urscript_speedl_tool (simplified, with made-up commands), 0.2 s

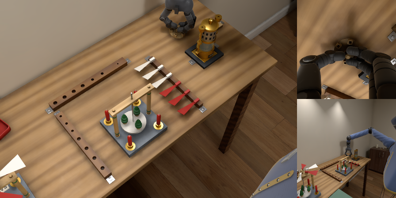R 124 1096 1072, 4 100 -2, 96 -4 -26, 1, tips 0 -14 158, 15 9 160, -15 9 160. Base. Camera 1972, 0 84 55, 100 0 0

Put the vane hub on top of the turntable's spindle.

speedl(in_tool([0.000, 0.000, 0.000, 0.00, 0.00, 0.00]), a=5)
rq_move(255)
set_thumb([0.000, 0.005, -0.002])
set_index([0.000, -0.006, -0.003])
set_middle([0.000, -0.006, -0.003])
set_base([0.000, 0.000, 0.00])
